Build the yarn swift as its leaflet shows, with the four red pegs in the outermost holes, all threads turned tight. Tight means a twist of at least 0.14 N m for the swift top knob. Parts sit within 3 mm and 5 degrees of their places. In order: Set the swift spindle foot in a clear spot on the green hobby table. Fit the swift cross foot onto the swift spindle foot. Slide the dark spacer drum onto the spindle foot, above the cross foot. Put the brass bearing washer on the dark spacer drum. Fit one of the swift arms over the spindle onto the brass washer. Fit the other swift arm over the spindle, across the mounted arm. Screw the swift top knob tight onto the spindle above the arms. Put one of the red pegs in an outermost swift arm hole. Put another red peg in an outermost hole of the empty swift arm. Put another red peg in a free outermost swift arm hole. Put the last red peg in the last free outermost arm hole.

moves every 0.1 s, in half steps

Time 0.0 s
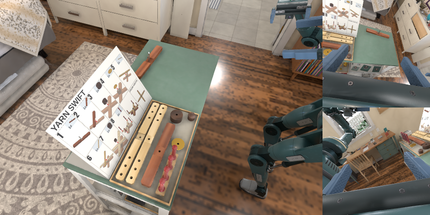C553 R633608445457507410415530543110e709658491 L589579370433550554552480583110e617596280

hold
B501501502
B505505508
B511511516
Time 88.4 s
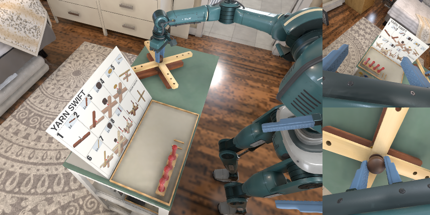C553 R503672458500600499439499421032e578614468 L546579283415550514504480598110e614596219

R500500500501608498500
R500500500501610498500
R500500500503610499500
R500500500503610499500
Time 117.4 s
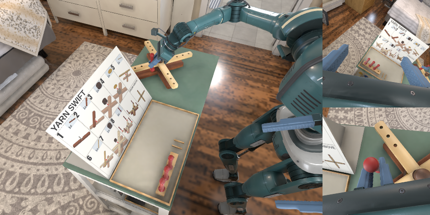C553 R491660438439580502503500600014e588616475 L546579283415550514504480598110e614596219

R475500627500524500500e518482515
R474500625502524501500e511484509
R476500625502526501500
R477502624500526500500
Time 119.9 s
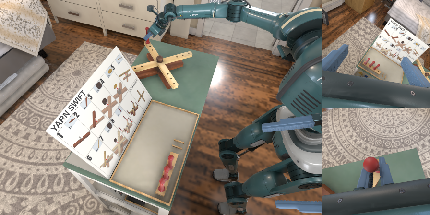C553 R484668498444579523537499593014e589616476 L546579283415550514504480598110e614596219

R500502500
hold
hold
R500500500500500500518
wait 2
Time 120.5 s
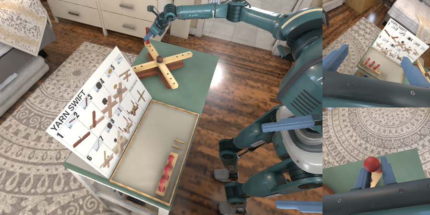C553 R484668498443579523537499593025e589616476 L546579283415550514504480598110e614596219

hold
hold
hold
R505498498
R516492494
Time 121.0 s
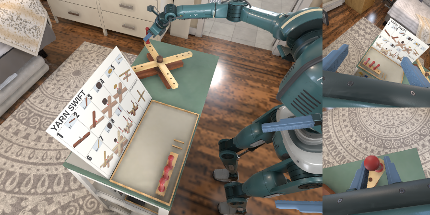C553 R485667498443579523537499593032e590616476 L546579283415550514504480598110e614596219

R527486484
R539482467498496499500
R541482439498490499500
R532484405500484500500
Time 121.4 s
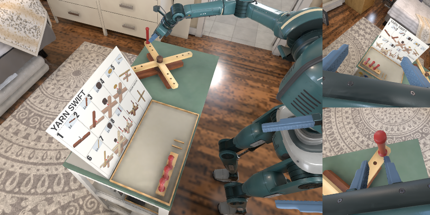C553 R492664488442579520533500594032e598613481 L546579283415550514504480598110e614596219

R524488379500480500500
R521492367498478499500
R521492367498478499500e500498500
R520494364500476500500e489500495
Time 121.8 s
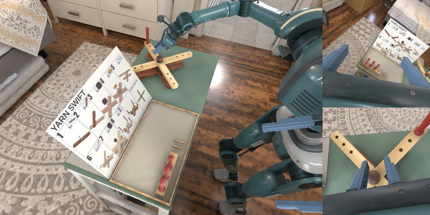C553 R497661460440579511517500598032e601613482 L546579283415550514504480598110e614596219

R520494369500476500500e480504491
R521498367498476499500e473508488
R520498364498476499500
R521500367500476500500
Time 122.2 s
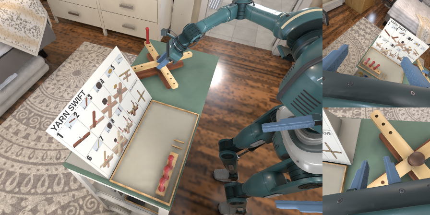C553 R502661432439579500500500600032e595614479 L546579283415550514504480598110e615596219

R520502369500476500500
R520504369498478499500
R518504368498478499500e444518459
R518506368500476500500e439518450
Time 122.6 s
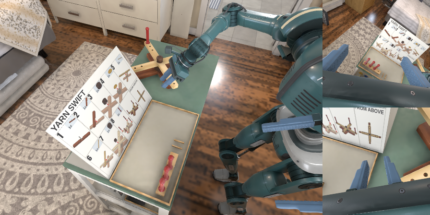C553 R506662403440579490483500599032e584619472 L546579283415550514504480598110e614596219

R517508370500476500500e440522444
R520512369500476500500e441526436
R520514369499476502500e444524431
R518516368497476501500e446522425
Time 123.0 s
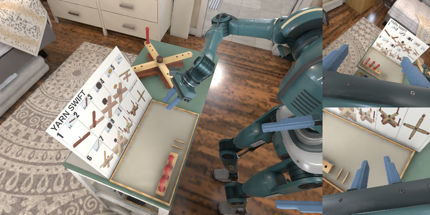C553 R510665375442579479466500594032e572624459 L546579283415550514504480598110e614596219

R519518366498476499500
R518518368500476500500
R518520372500478500500
R517520370498478499500
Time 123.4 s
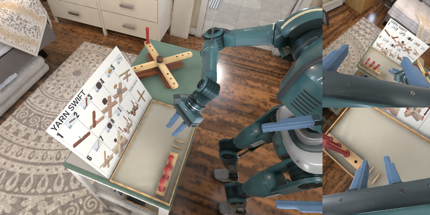C553 R514669347447579470451500587032e562629439 L546579283415550514504480598110e615596219

R516520382497478501500
R516516397499480502500e482506424
R511512426500486500500e487500441
R506506452500492500500e492500464
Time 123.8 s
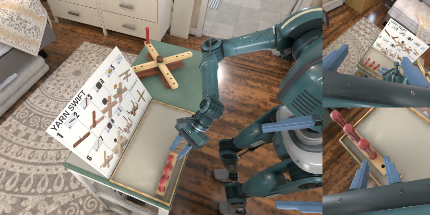C553 R517672327451579463440500580032e557631423 L546579283415550514504480598110e614596219

R503504475
R500500491497498501500
hold
R500500500
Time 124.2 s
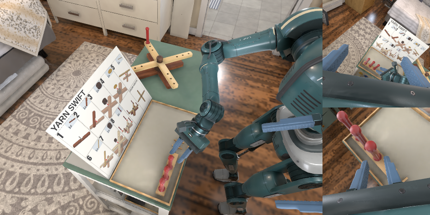C553 R517672325451578462439501579032e557631420 L546579283415550514504480598110e615596219

hold
R497504497
R492510494
R483518488503500499500
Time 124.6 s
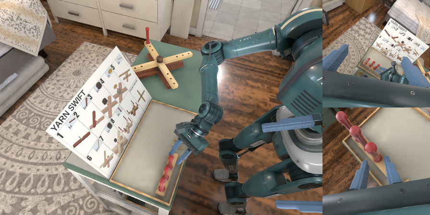C553 R516674324451579462439501579032e557632419 L546579283415550514504480598110e615596219

R474526480
R474526480
R481522485
R489512491499498502468
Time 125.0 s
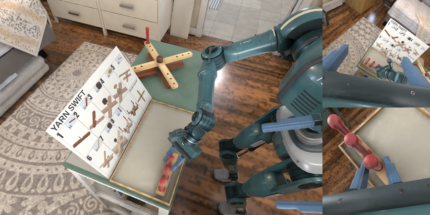C553 R511679320452579463439500579031e557633414 L546579283415550514504480598110e615596219

R495504496
R498500499500500500500
hold
hold
hold
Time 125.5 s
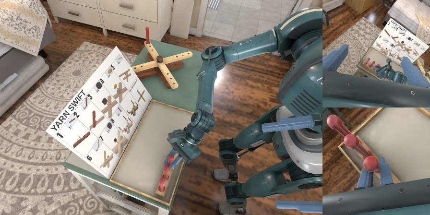C553 R511679320452579462439500579014e557633413 L546579283415550514504480598110e615596219

R500494500
R500484500
R499472508
R494462519500502500500
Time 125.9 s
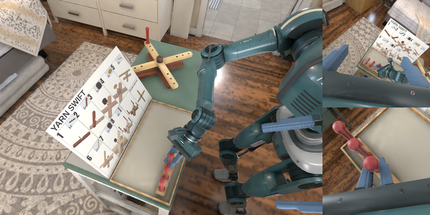C553 R511675321451579462439500579014e557631414 L546579283415550514504480598110e615596219

R487460544500506500500
R478464578500512500500
R470468605500514500500
R465472616500516500500
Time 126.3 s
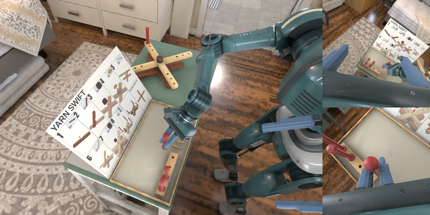C553 R505667339448579466446500584014e557628426 L546579283415550514504480598110e615596219

R465472620501516498500e518474587
R465472620501516498500
R465472622502516501500
R466474623502516501500
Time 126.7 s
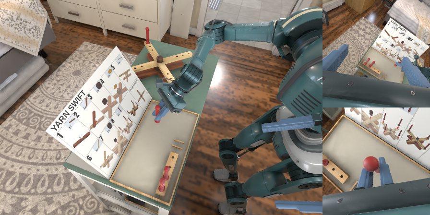C553 R498661365445579473456500590014e562623445 L546579283415550514504480598110e614596219

R467474621500516500500
R465472620500516500500
R465472622500516500500
R465472620500516500500e534472551
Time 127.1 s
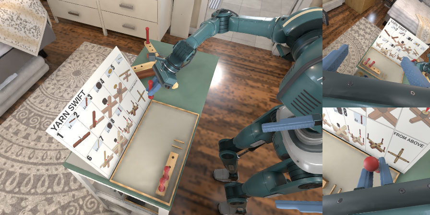C553 R491655391442579480467500594014e570619458 L546579283415550514504480598110e614596219

R465472620500518500500
R465472620502518501500
R463480615502516501500
R457490606500514500500
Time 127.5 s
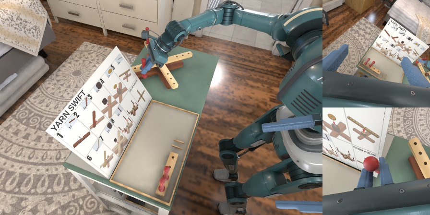C553 R483650416440579487479500598014e576614467 L546579283415550514504480598110e614596219

R447506588500510500500
R437524570500508500500
R433538551
R437546533502502501500
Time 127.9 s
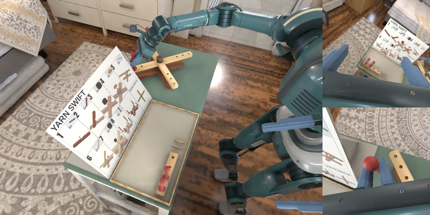C553 R469655430440579489483500599014e574615464 L546579283415550514504480598110e614596219

R451540517
R466528507
R481516503
hold
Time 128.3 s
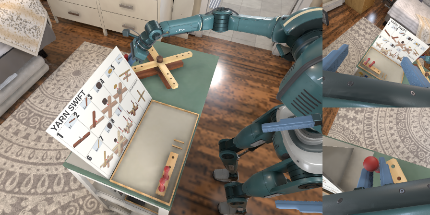C553 R463661432439579490484499599014e569617458 L546579283415550514504480598110e614596219

hold
hold
R500502511
R496504523
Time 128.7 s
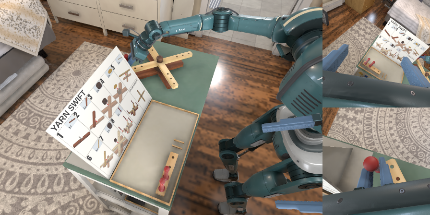C553 R463661433439579490484499599014e569617458 L546579283415550514504480598110e614596219

R495504535
R496506538
R498510530
R498516519
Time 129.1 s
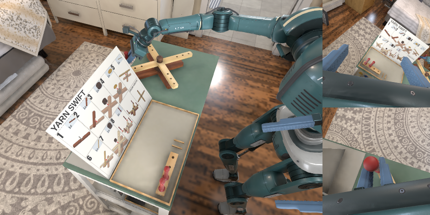C553 R462663440439579490484499599014e570618459 L546579283415550514504480598110e614596219

R499518508
R499520502
R500520500
R500518500
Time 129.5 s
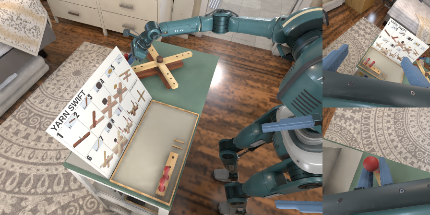C553 R462667441439579490484499599014e569619458 L546579283415550514504480598110e614596219

R500510500
hold
hold
R500500500500500500518
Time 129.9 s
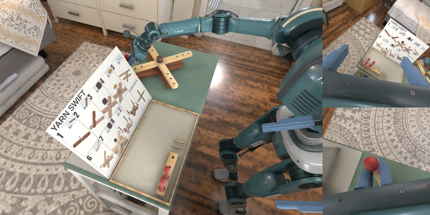C553 R462668441439579490484499599014e569620458 L546579283415550514504480598110e614596219

hold
hold
hold
R504498500
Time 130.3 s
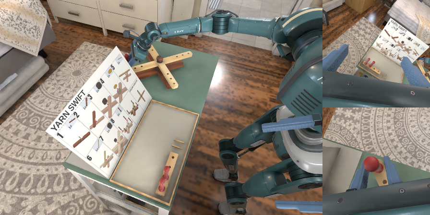C553 R462668441439579490484499599032e569620458 L546579283415550514504480598110e614596219

R513494501
R526490501
R543482497
R557480480498498499500
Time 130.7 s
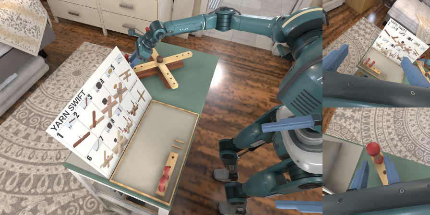C553 R469665440439579490484499599032e574619463 L546579283415550514504480598110e614596219

R569482445498492499500
R573488417501488498500e531490529
R572490399501488498500
R566492392499488497500
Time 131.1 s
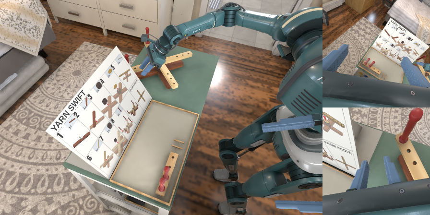C553 R484662422440579486476499597032e581618470 L546579283415550514504480598110e614596219

R561498389499486497500
R554502386499484497500
R549504382501482498500
R542506383501482498500
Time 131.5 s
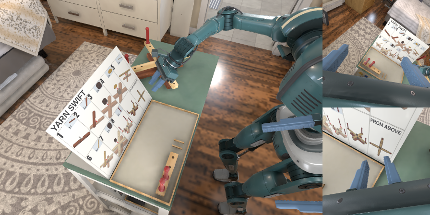C553 R496662398444580479465499594032e578620466 L546579283415550514504480598110e614596219

R537510379498482499500e459514455
R530512380498482499500
R527514376501480498500
R525516373501480498500
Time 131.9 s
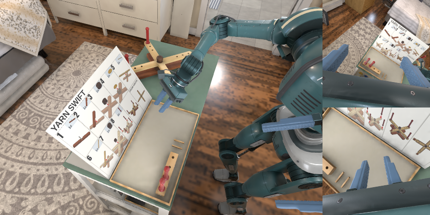C553 R502665372448580472452500588032e569624455 L546579283415550514504480598110e615596219

R525516373501480498500
R525516373501480498500
R525516373500480500500e463510413
R526516375500482500500e468506411
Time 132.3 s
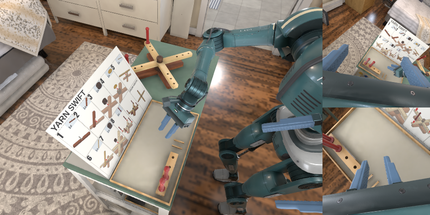C553 R507669345453581465440500580032e560628437 L546579283415550514504480598110e615596219

R524514379500482500500
R524514384501482498500
R519512403501484498500
R516508426498488499500
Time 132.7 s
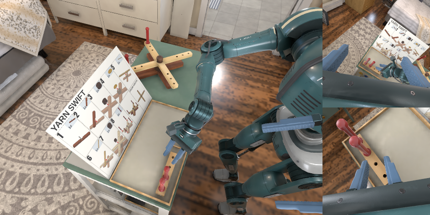C553 R512672322459582460431500572032e556629418 L546579283415550514504480598110e615596219

R511506450498492499500
R506502472500496500500
hold
R499500497
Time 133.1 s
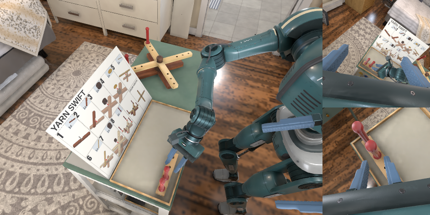C553 R513672316460582459429500570032e556629411 L546579283415550514504480598110e615596219

hold
hold
R494506493
R488514488
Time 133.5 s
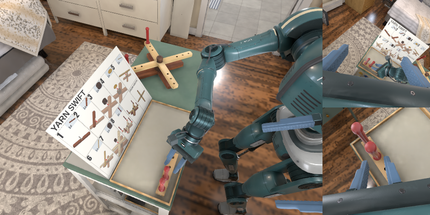C553 R512673315460582459429500570032e556629411 L546579283415550514504480598110e615596219

R480524480500498500500
R476528476
R478524477
R485516484499500502468
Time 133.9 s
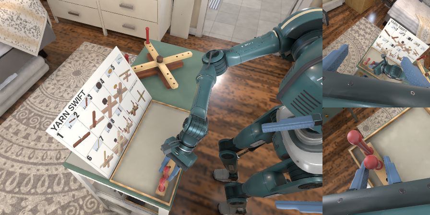C553 R508678311460582459428500570032e556630404 L546579283415550514504480598110e615596219

hold
R499502497
hold
hold
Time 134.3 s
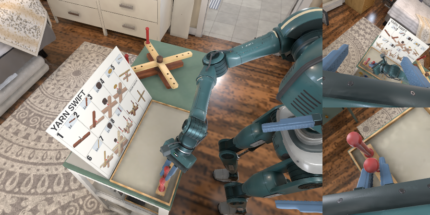C553 R507679310460582458428500570014e557631403 L546579283415550514504480598110e615596219

hold
R499498502
R499488502
R499474502
R502464514500504500500
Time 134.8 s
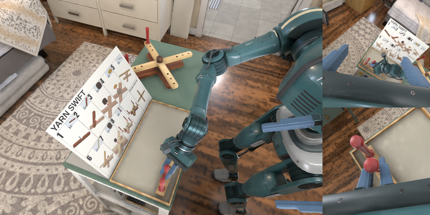C553 R507675311459581458428500570014e556630404 L546579283415550514504480598110e615596219

R506462536501510498500
R509466572501520498500
R514474605500528500500
R518478625500532500500
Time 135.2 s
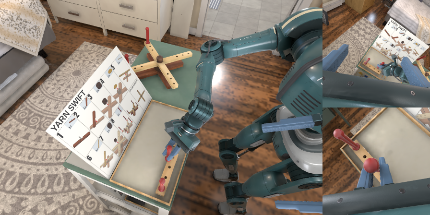C553 R510668328453581465441500580014e555628416 L546579283415550514504480598110e615596219

R521480633501534498500
R521482633501534498500
R521484633501536498500
R521486633503536499500e537488593
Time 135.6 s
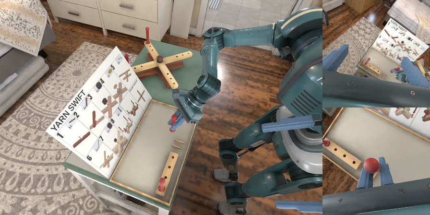C553 R514664356447582478463501593014e561628439 L546579283415550514504480598110e614596219

R521488633503536499500e544486592
R521490637500536500500e553484592
R523492638500536500500e561486589
R523490638501536498500
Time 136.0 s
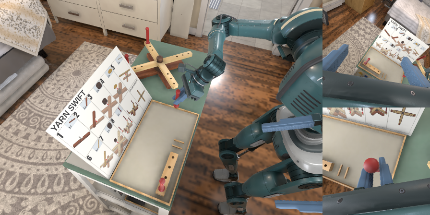C553 R519662385442581492488501599014e572625459 L546579283415550514504480598110e614596219

R524492636501536498500
R524496636503536499500
R524498636503536499500
R524498636500536500500
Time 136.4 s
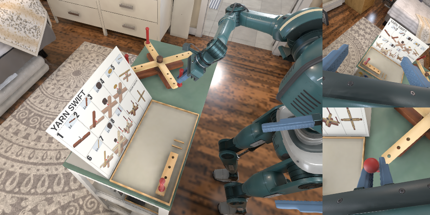C553 R524660414443582508515500599014e589621474 L546579283415550514504480598110e615596219

R525498634500536500500e588458553
R525500634501534498500
R525500634501534498500
R527504635500536500500
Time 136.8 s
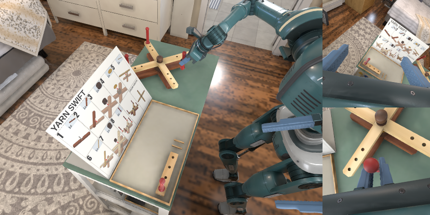C553 R529661443447582522540501592014e608612485 L546579283415550514504480598110e614596219

R527502631502536501500
R523502614503530499500
R518502591501524498500
R512502565500516500500
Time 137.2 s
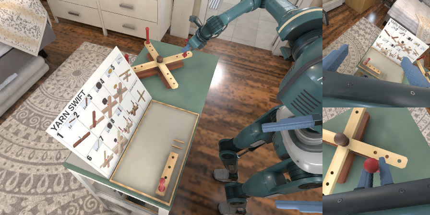C553 R534661466453582533558500582014e622605488 L546579283415550514504480598110e614596219

R507502538500510500500
R503502517
hold
hold
hold
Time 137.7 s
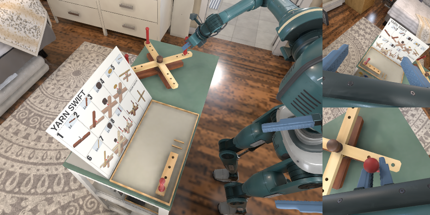C553 R534661469454582534560500580014e624603488 L546579283415550514504480598110e614596219

R509500509
R516500518
R523502526
R524504529
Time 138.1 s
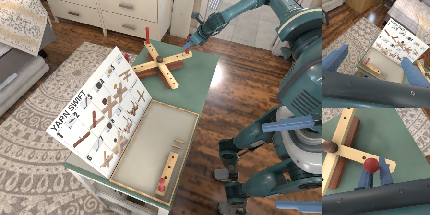C553 R537662473454582534560500580014e628601488 L546579283415550514504480598110e614596219

R518508523
R513512515
R506518507
R502522501
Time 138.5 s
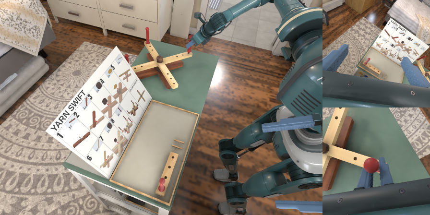C553 R540664476454582534560500580014e631598488 L546579283415550514504480598110e614596219

R500520500
R500518500
R500514500
hold
